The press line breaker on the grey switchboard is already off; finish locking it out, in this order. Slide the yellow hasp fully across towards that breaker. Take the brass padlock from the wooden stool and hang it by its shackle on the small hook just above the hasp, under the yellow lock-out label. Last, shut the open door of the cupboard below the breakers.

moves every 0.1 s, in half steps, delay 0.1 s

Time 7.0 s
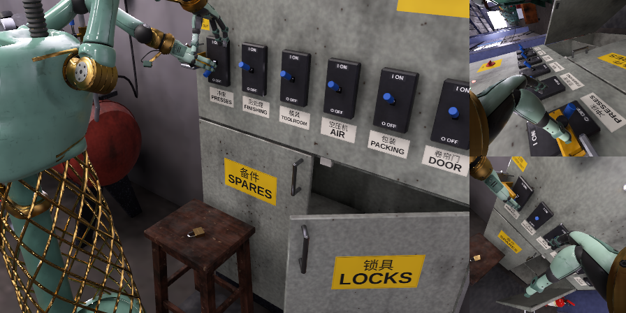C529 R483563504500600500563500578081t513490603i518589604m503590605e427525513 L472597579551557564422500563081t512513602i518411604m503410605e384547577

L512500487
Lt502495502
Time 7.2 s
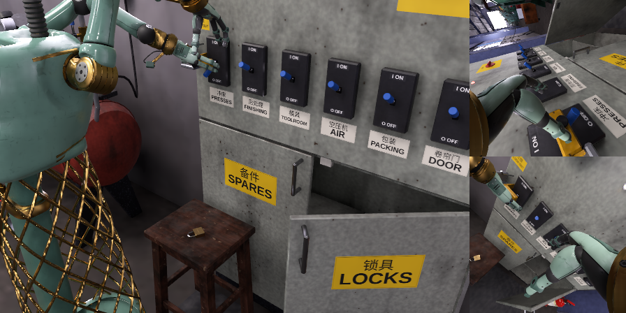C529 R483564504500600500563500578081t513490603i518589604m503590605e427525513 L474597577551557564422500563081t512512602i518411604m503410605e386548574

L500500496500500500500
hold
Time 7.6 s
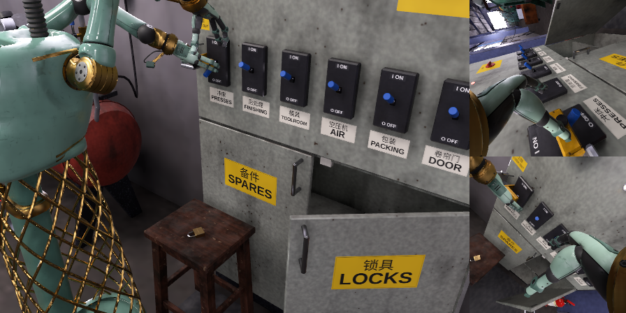C529 R483563504500600500563500578081t513490603i518589604m503590605e427525513 L474597577551557564422500563081t512511603i518411604m503410605e386548574

R500516502500496500500t500512501i500488501m500488500 L490498501
R495534509500490500500i500487501m500488500 L473494503
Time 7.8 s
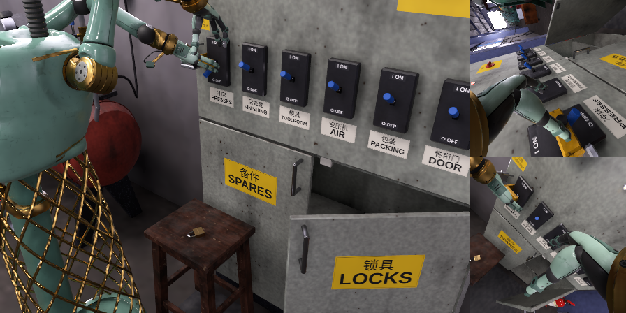C529 R483565505500600499562501579077t513495604i518583606m503585605e427525513 L473597577551557564422500563081t513509604i518411604m503410605e386547575

R489556523500484500500t500509500i500493500m500493500 L450482494e460478532
R484576534500478500500t500509500i500496500 L431470488t499502499e446466530
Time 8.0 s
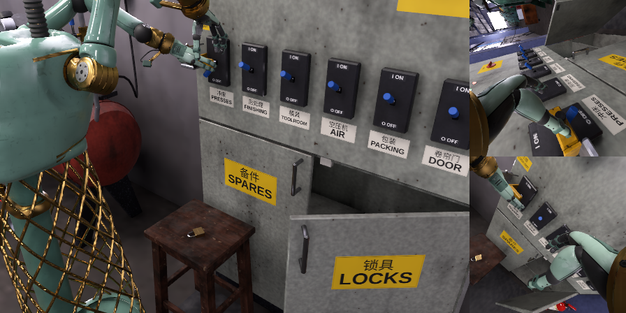C529 R482571507500600500557501582063t513502605i518576606m503578605e427526515 L468595577552557564422500563081t514507604i518411604m503410605e381545578

R482590538500476500500t500503500i500498500m500497500 L420474511e434470535
R483594538502474500500t500510500i500494500m500496500 L417484541t499503499e423482543
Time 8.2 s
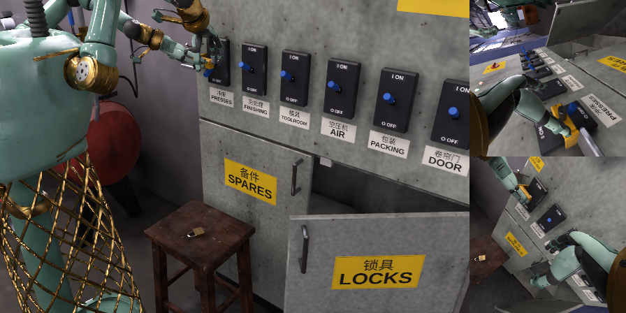C529 R481578511500600499551500586058t513505605i518575606m503578605e427526517 L462592576552557564422500563081t514508604i518411604m503410605e378543580

R483596540502472500500t501521498i500487499m500491499 L419490557e416490545
R485598541500472500500t500498500i500501500m500498500 L422494562e413496538
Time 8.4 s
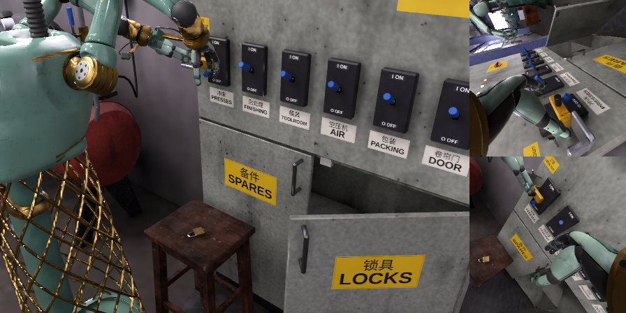C529 R479589516500600500542500591051t513510605i518571606m503575605e428528519 L453591582552557564422501563081t513510603i518411604m503410605e369541585

R485598539500472500500i500505500m500501500 L422496563
R485596539500472500500 L422496563
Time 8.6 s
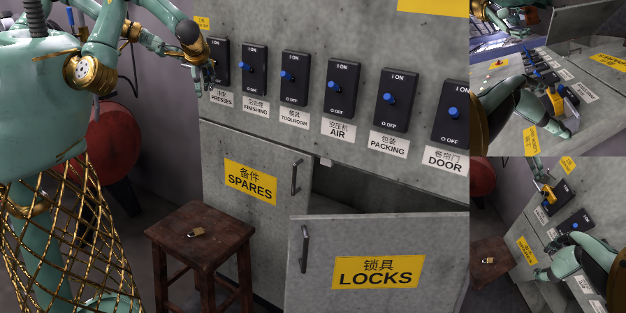C529 R476602522500600500529500596049t513510605i518571606m503573605e434533522 L442590592552557563422501563081t513510603i518411604m503410605e355540591

R483596538500474500500 L422496562
R483596538500474500500 L422496562e418490493
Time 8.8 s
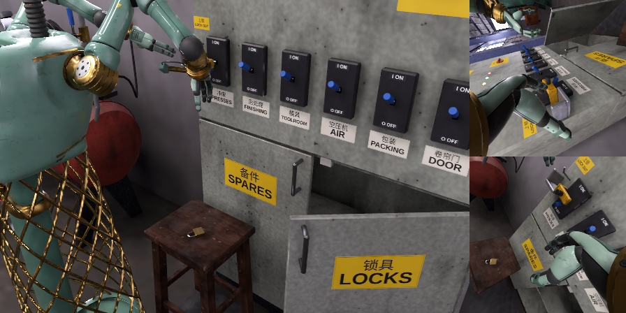C529 R475610525500600499521501598055t513506605i518573606m503574605e436534524 L436589597552557563423501563081t513510603i518411604m503410605e350540592

R485596539502472498500 L420496563
R485596541502472498500 L422494563
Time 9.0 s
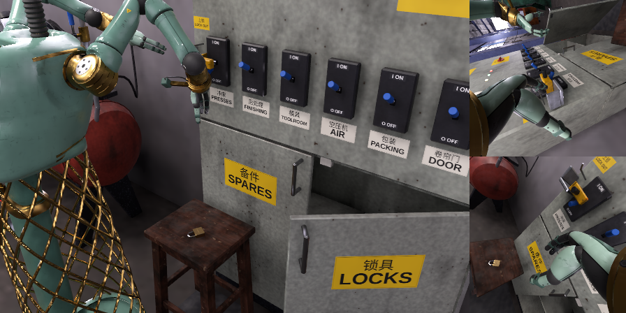C529 R473621530500600499511501599056t513505605i518574606m503574605e441540526 L427589604552557563423501563081t513510603i518411604m503410605e340539591

R485596541500472500500 L427496558
R485596541500472500500 L434496553
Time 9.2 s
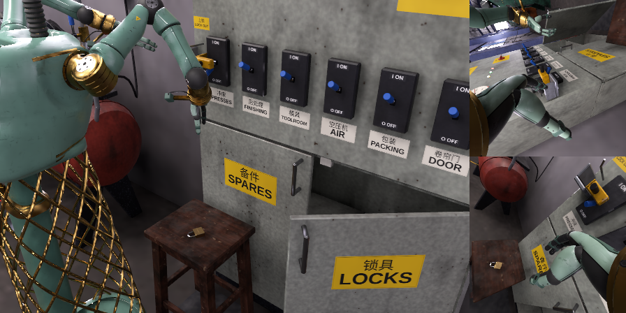C529 R471632535500600499501501600056t513505605i518574605m503574605e445546529 L418588611552557563423501563081t513510603i518411604m503410605e332539590

R485596541502474498500 L451496541
R485596541502474498500e507582527 L467498526
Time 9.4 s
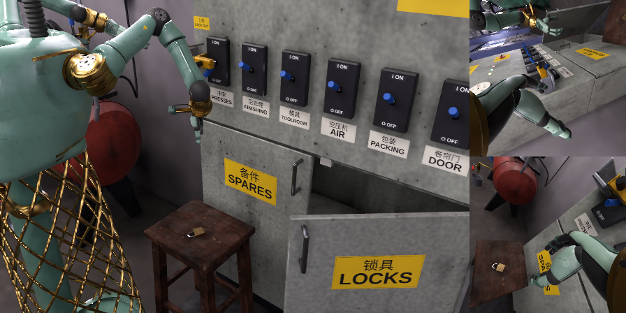C529 R470642540500600499490501600056t513505605i518574605m503574605e448554532 L412588617552557563423501563081t513510603i518411604m503410605e326540588

R485596541502472500500 L482500512
R485596543502472500500
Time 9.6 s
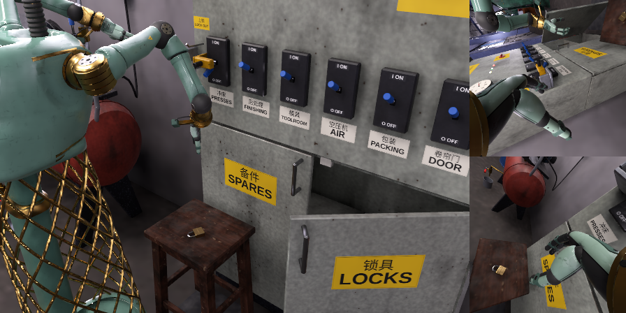C529 R467656545499600499477500597056t513505605i518574605m503574605e450568536 L408588619552557563422501563081t513510603i518411604m503410605e324540587

R487592541502474498500
R488582537500476498500
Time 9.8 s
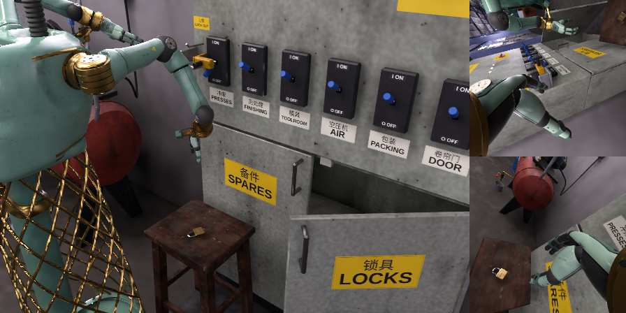C529 R466664549499600500470500595056t513505605i518574605m503574605e451573536 L408588620552557564422500563081t513510603i518411604m503410605e324540587

R489562527500482498500
R492540519502488498500
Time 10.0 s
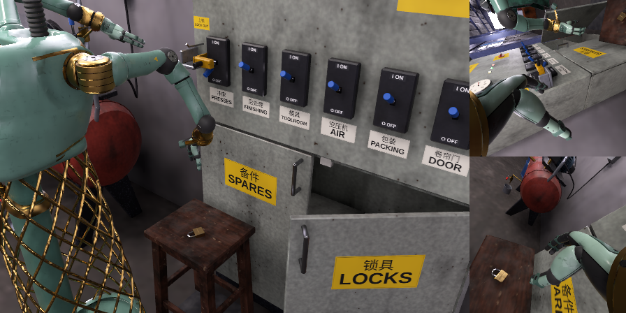C529 R465672553500600499462501593056t513505605i518574605m503574605e450581536 L409588620551557564422500563081t513510603i518411604m503410605e324539587

R497520510
R500506500500498500500
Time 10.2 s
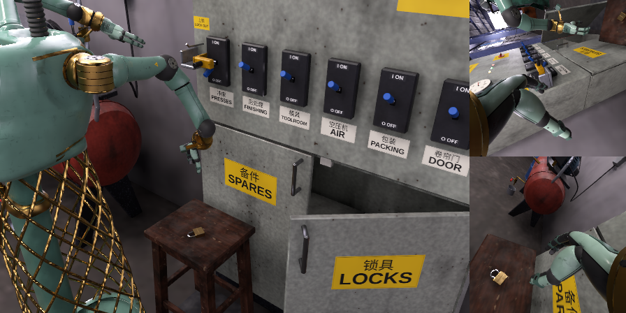C529 R464676555500600500459500591056t513505605i518574605m503574605e450586536 L408588620551557564422500563081t513510603i518411604m503410605e324539587

hold
hold
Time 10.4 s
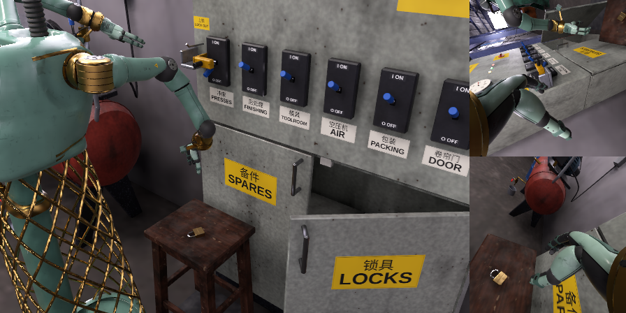C529 R464676555500600500458500591056t513505605i518574605m503574605e450587535 L408588620551557564422500563081t513510603i518411604m503410605e324539587

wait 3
R502500496
hold
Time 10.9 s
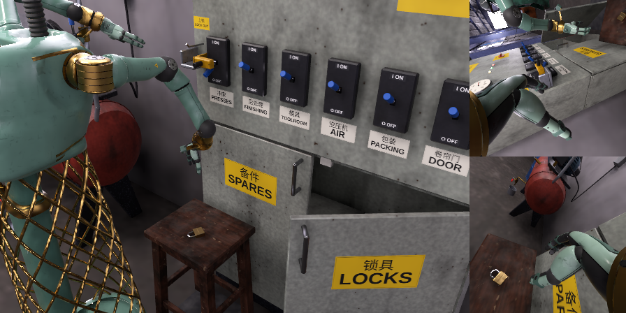C529 R464676555500600500458500591056t513505605i518574605m503574605e450587535 L408588620551557564422500563081t513510603i518411604m503410605e324539587

hold
hold
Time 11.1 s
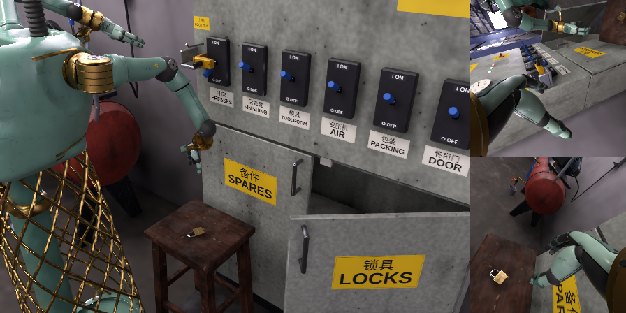C529 R464676555500600500458500591056t513505605i518574605m503574605e450587535 L408588620551557564422500563081t513510603i518411604m503410605e324539587

R500504498 L500502496
R500510498e496512504 L500510496e498518504
R500520498e496522504 L500520496e498528504
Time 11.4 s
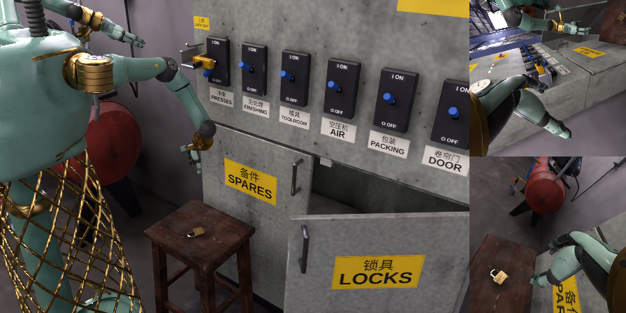C529 R464676555500600500458500591056t513505605i518574605m503574605e450587535 L408588620551557564422500563081t513510603i518411604m503410605e324540587

R500532498e498530502 L500530496e500536502
R500542498e498540502 L500540496e500544504
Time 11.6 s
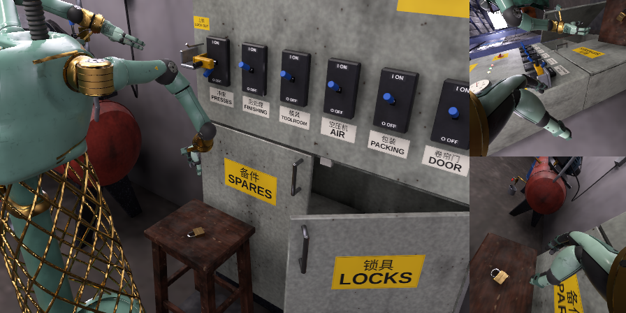C529 R464679555500600500458500591056t513505605i518574605m503574605e450590535 L408590620551557564422500563081t513510603i518411604m503410605e323542587

R500550498e498548500 L502550496e499550508
R500550498e498550500 L500550496e499550508
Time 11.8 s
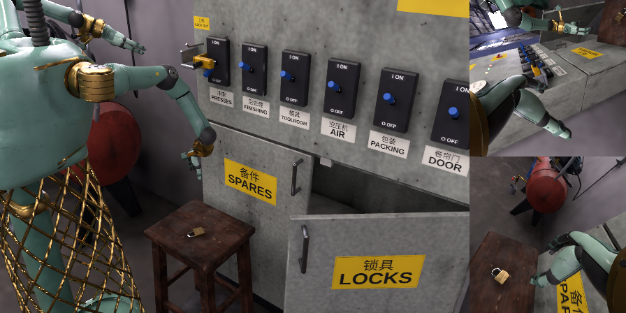C529 R464683555500600500458500591056t513505605i518574605m503574605e450594535 L408595620551557564422500563081t513510603i518411604m503410605e323547587

R500544496e498544502 L500544496e498546504
R498540496e498540502 L500540496e500544502
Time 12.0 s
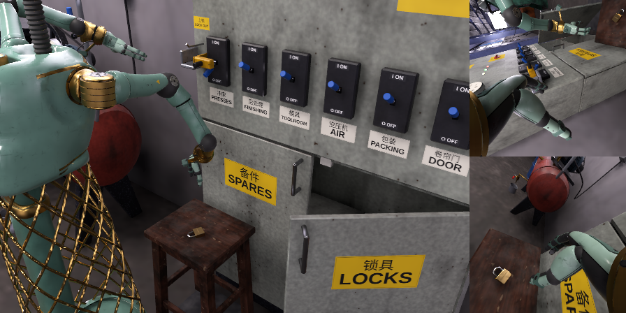C529 R464690555500600500458500591056t513505605i518574605m503574605e450602535 L408602619551557564422500563081t513510603i518411604m503410605e323554588

R498540498e498540502 L500540496e500544502
R500542498e498542502 L500540498e500544502
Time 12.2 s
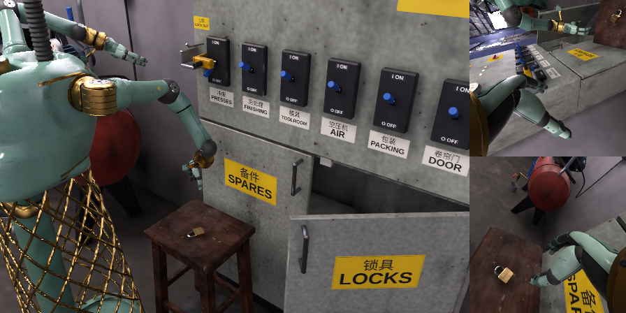C529 R464693554500600500458500591056t513505605i518574605m503574605e450604535 L409605619551557564422500563081t513510603i518411604m503410605e323557588

R500542498e498542502 L500542498e500546502
R500542498e498542502 L500542496e500546502
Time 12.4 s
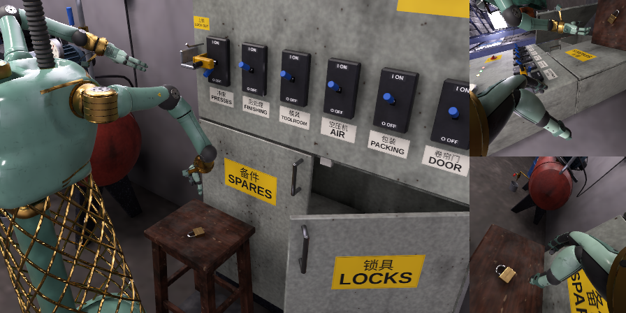C529 R464699555500600500458500591056t513505605i518574605m503574605e450611535 L409611620551557564422500563081t513510603i518411604m503410605e323564588

R500544498e498544502 L500542496e498546502
R500544498e498544502 L500542496e500546502
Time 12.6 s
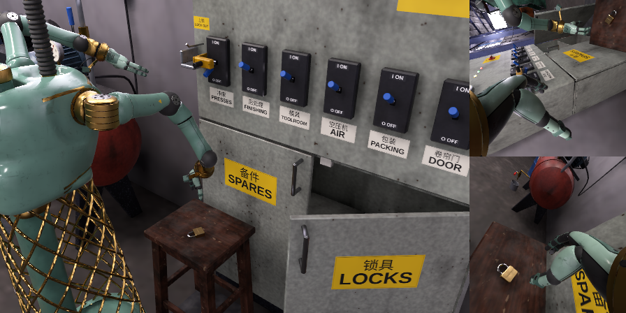C529 R464703555500600500458500591056t513505605i518574605m503574605e450614535 L409614620551557564422500563081t513510603i518411604m503410605e323566588

R500542498e498542502 L500540496e500544502
R500538498e498540502 L500540496e500542502
